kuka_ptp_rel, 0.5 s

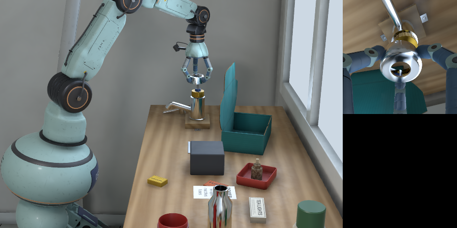R joints -35 19 84 -6 68 7, 424 289 196, 0 0 -100, 87 49 0, 50, tips 0 -32 145, 29 18 146, -28 17 145. Torso joints 184. Base. Camera 225 -1808 749, 5 95 -32, 100 -5 0

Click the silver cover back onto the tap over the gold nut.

PTP_REL {A1 0.31, A2 3.48, A3 1.96, A4 -0.58, A5 -5.15, A6 -4.05}
GRIP(35.3)
